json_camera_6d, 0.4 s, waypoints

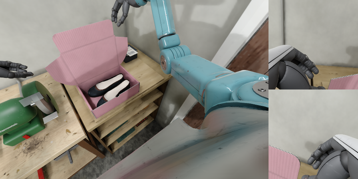R -85 -329 537, -49 65 58, -57 -74 36, 25, tips 15 27 124, 21 67 125, 4 67 125. L -401 -67 409, 44 -9 90, 81 48 -34, 30, tips 15 -25 124, 21 -69 126, 4 -69 125. Base. Head -34 52. Camera 581, 0 -62 -78
{"right": {"position": [-0.085, -0.329, 0.537], "rotation": [-0.660, 0.151, -0.736, -0.566, -0.744, 0.355], "gripper": 0.025, "thumb": [0.015, 0.027, 0.124], "index": [0.021, 0.067, 0.125], "middle": [0.004, 0.067, 0.125]}, "left": {"position": [-0.401, -0.067, 0.409], "rotation": [0.402, -0.869, -0.287, 0.805, 0.485, -0.341], "gripper": 0.030, "thumb": [0.015, -0.025, 0.124], "index": [0.021, -0.069, 0.126], "middle": [0.004, -0.069, 0.125]}, "base": [0.000, 0.000, 0.000], "head": [-0.599, 0.902]}

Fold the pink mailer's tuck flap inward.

{"right": {"position": [-0.141, -0.282, 0.531], "rotation": [-0.585, 0.104, -0.804, -0.600, -0.722, 0.344], "gripper": 0.025, "thumb": [0.015, 0.026, 0.124], "index": [0.021, 0.067, 0.125], "middle": [0.004, 0.067, 0.125]}, "left": {"position": [-0.414, -0.079, 0.450], "rotation": [0.330, -0.896, -0.296, 0.846, 0.420, -0.330], "gripper": 0.030, "thumb": [0.015, -0.024, 0.125], "index": [0.021, -0.070, 0.126], "middle": [0.004, -0.069, 0.125]}, "base": [0.000, 0.000, 0.000], "head": [-0.599, 0.902]}
